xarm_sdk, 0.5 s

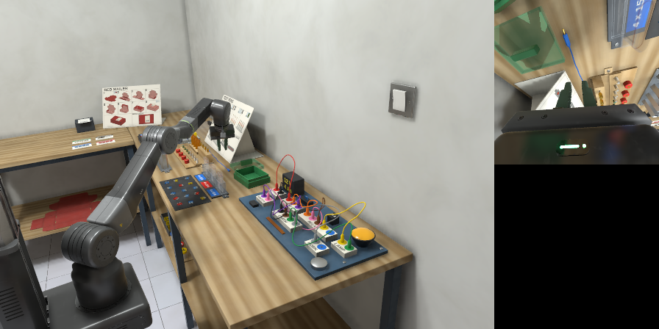R 727 482 907, 12 36 -93, -95 31 0, 20. Base. Camera 52 -1012 1483, 44 81 -38, 87 -49 -6
arm.set_servo_cartesian([726.8, 481.7, 906.8, 180.0, 22.2, -107.8])
arm.set_gripper_position(152)
base.move(0.0, 0.0, 0.0)

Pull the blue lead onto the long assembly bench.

arm.set_servo_cartesian([731.4, 501.7, 854.1, 179.9, 26.9, -106.0])
base.move(0.0, 0.1, 0.0)
